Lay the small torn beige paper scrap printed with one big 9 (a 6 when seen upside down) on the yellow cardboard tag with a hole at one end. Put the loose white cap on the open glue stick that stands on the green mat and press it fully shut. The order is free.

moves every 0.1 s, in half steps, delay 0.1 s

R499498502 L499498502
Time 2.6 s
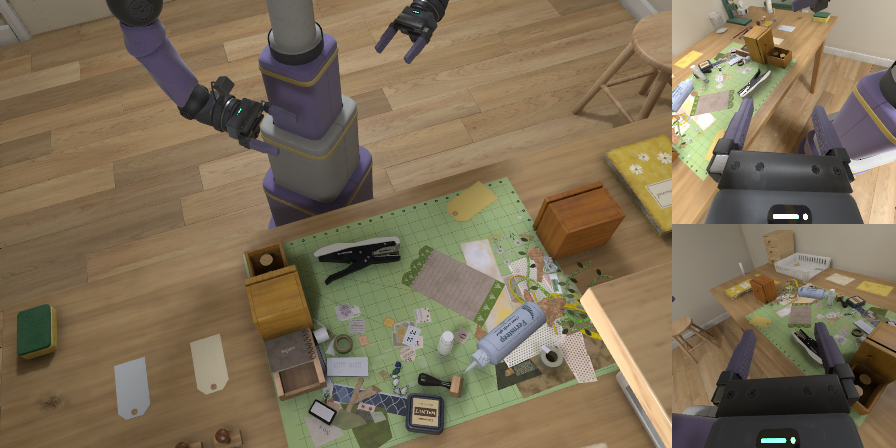C558 R467684413592513462461502408068e417622432 L516686463437530428431522569068e509634517

R500498500
R506498489496504500500 L498500504
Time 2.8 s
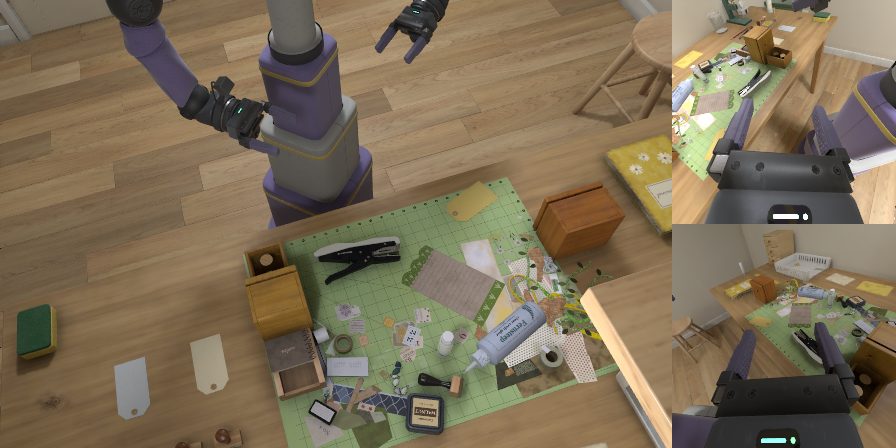C558 R467683412592513462461503408068e417622432 L516686463437530428431522569068e509634517

R513494471488512501500
R520490449484520501500e515506488
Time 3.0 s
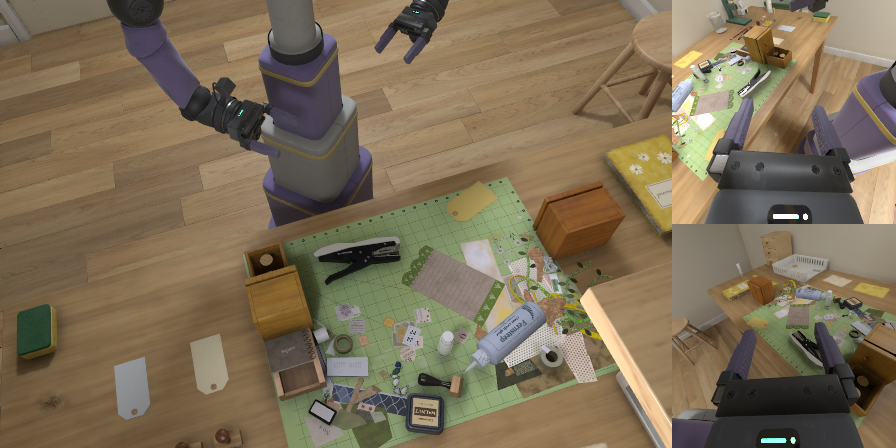C558 R468683410591512459459500409068e417622432 L516686463437530428431522569068e509634517

R527488431478528502500e524506481
R532482413475534505500e527508478
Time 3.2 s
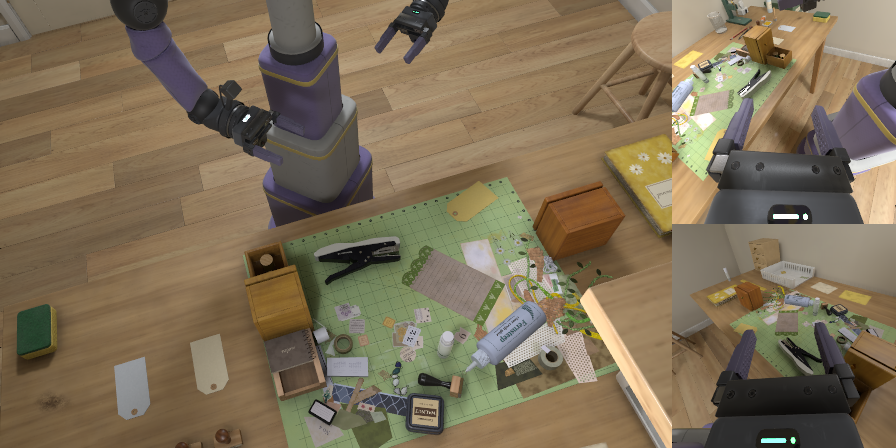C558 R471682403587509451451494413068e419623431 L516686463437530428431522569068e509635517

R532478400477542506500e533506476
R530474391477548509500e536506474
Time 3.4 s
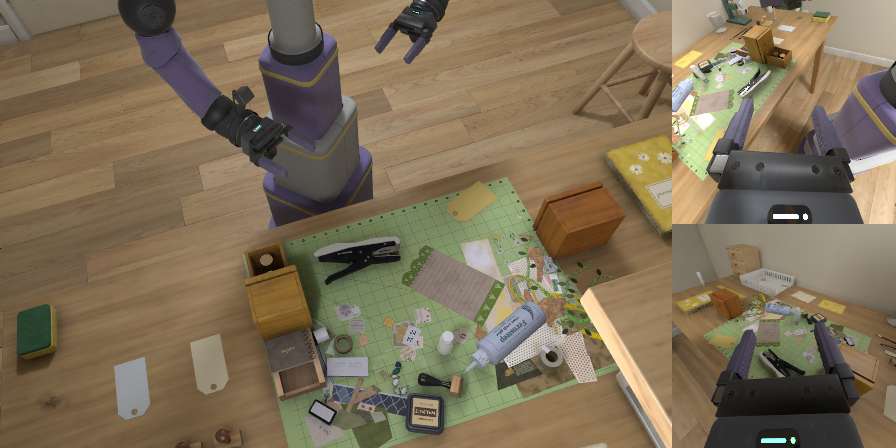C558 R476680390576505435436483425068e424624427 L516686463437530428431522569068e509635517

R530470387482552513500e540504471
R530466387488554514500e546500468
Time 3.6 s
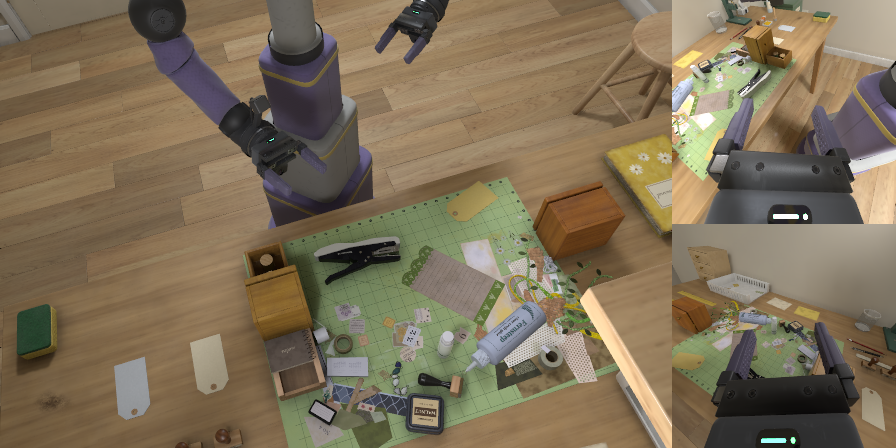C558 R478677380565503424427476436068e426625425 L516686463437530428431521569068e509635517

R529466393497554514500e550496465
R530468403508550515500e551492463
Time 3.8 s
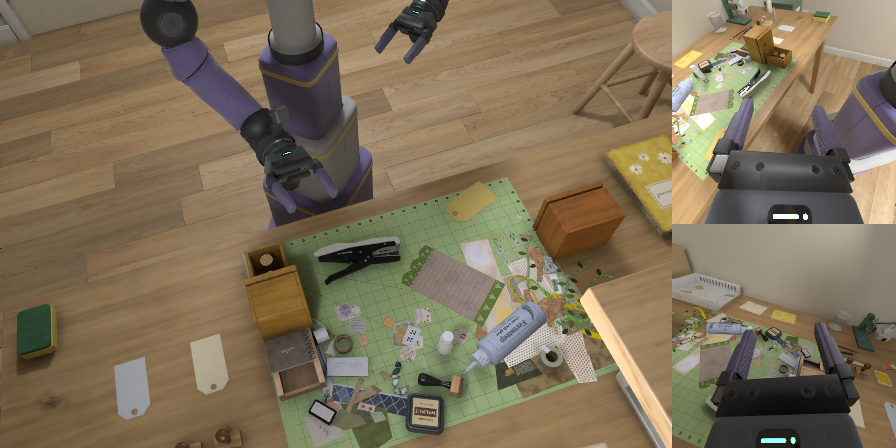C558 R482674367548503413417470453068e431625422 L516686463437530428431522569068e509635517

R536468415518546516500e551486463
R543470430527538512500e551482463
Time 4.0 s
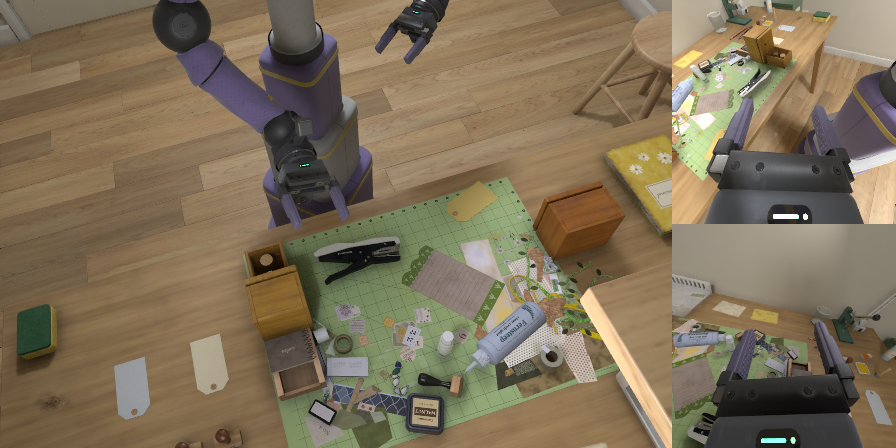C558 R487670354527512404410466471068e439623416 L516686463437530428431522569068e509635517

R553470446536526510500e551478463
R563466461539514507500e548472464
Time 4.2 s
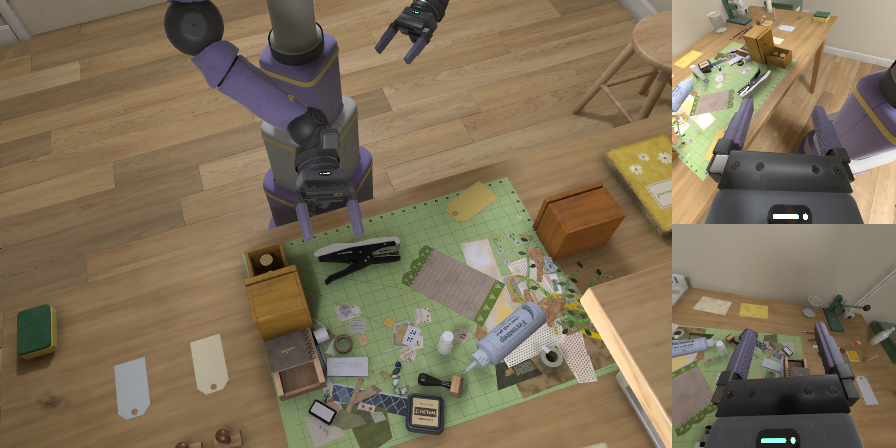C558 R491668349518522404409466476068e442622414 L516686463437530428431522569068e509635518

R574460475540502501500e544468467
R581454488540494496500
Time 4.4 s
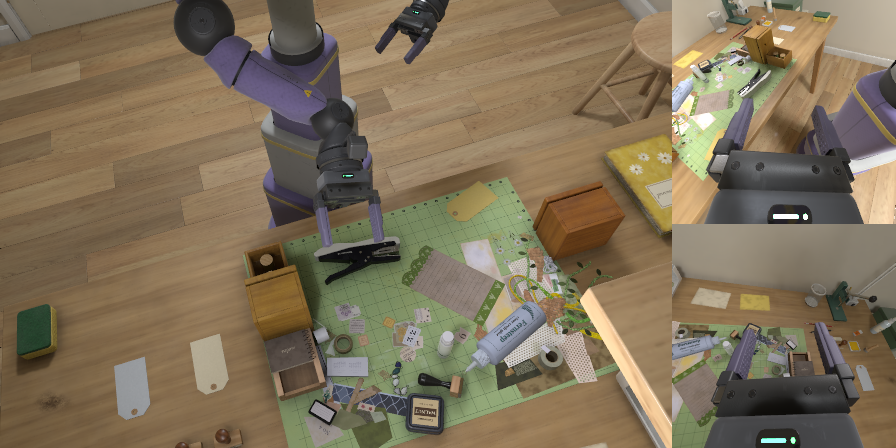C558 R499664344513536408409468474068e447619410 L516686463437530428431522569068e509635518

R582446498537486494500
R584440508532478490500
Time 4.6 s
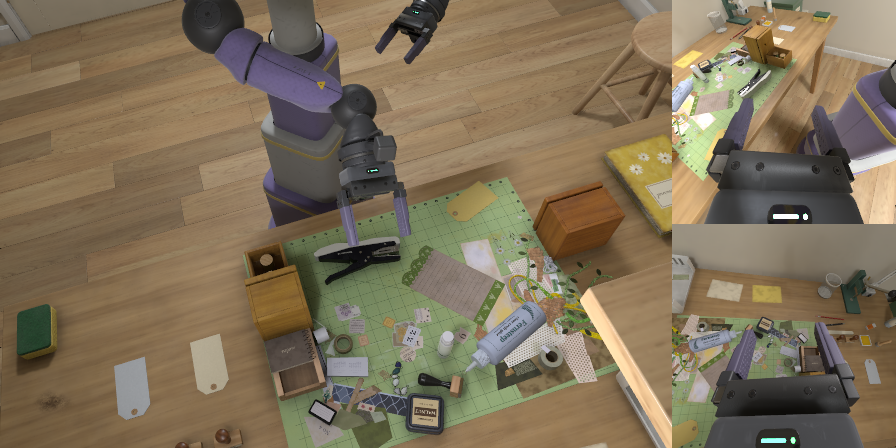C558 R508659343517550415409474467068e451615407 L516686463437530428431522569068e509635518

R580436515527474487500
R572434517523474487500
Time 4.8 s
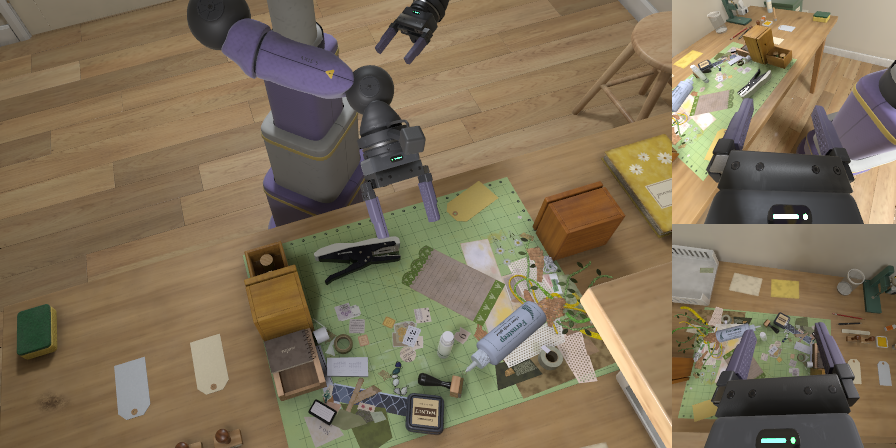C558 R518652344527558423412483456068e454612404 L516686463437530428431522569068e509635518

R563436517518474487500
R552442518511476488500
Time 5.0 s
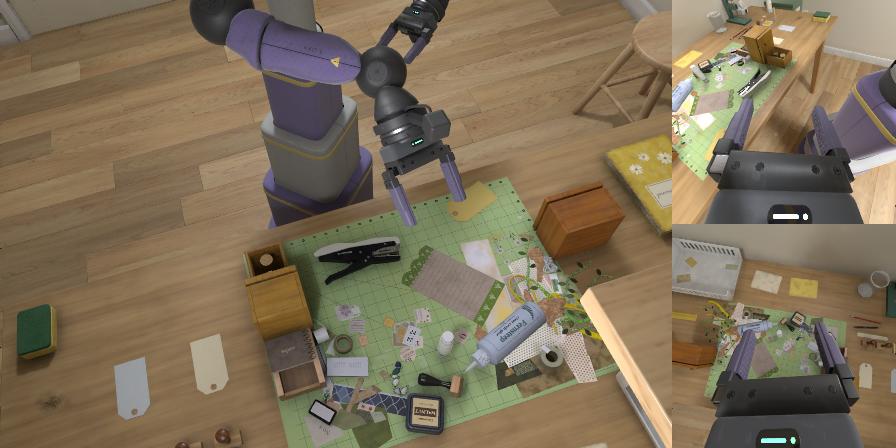C558 R526645345537563431416491446068e457608402 L516686463437530428431522569068e509635518

R538452518507482490500
R525466513505488491500
